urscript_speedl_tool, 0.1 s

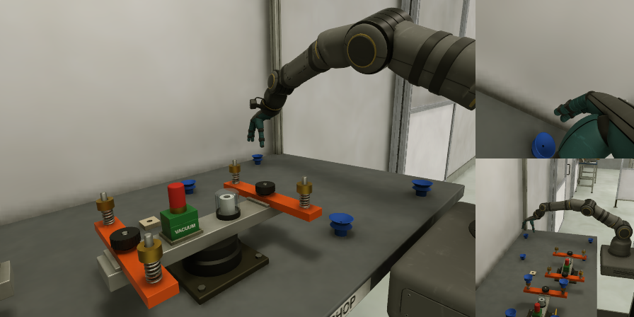R 51 159 883, -14 99 1, -33 -6 94, 81, tips 13 -11 103, 18 88 105, 3 90 106. Base. Camera 247, -1 23 97, 100 6 0

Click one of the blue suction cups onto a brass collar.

speedl(in_tool([-0.032, 0.067, 0.047, -0.08, 0.01, 0.27]), a=5)
rq_move(0)
set_thumb([0.000, 0.000, 0.000])
set_index([0.000, 0.000, 0.000])
set_middle([0.000, 0.000, 0.000])
set_base([0.000, 0.000, 0.00])
